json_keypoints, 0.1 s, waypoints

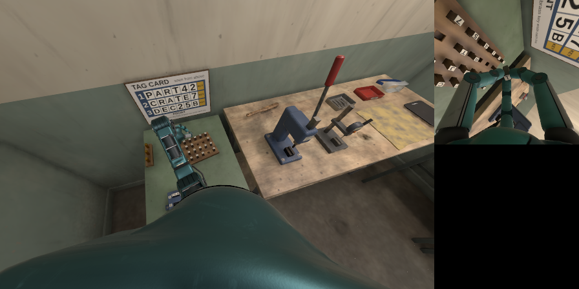R 560 231 145, 68 -30 -67, 51 -46 73, 11, tips 0 -14 152, 12 7 152, -11 6 152. Base. Camera 99 9 788, 53 7 -84, 12 -99 0
{"arm": {"points": [478.6, 267.6, 224.4, 552.6, 238.0, 133.4, 568.1, 224.0, 155.8], "thumb": [0.0, -14.0, 151.9], "index": [12.2, 7.0, 152.0], "middle": [-11.0, 6.3, 151.7]}, "base": [0.0, 0.0, 0.000]}

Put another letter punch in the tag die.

{"arm": {"points": [446.1, 258.7, 225.1, 512.6, 220.0, 132.5, 518.7, 205.7, 145.0], "thumb": [0.0, -8.4, 149.3], "index": [6.7, 3.0, 149.1], "middle": [-6.5, 2.8, 149.3]}}
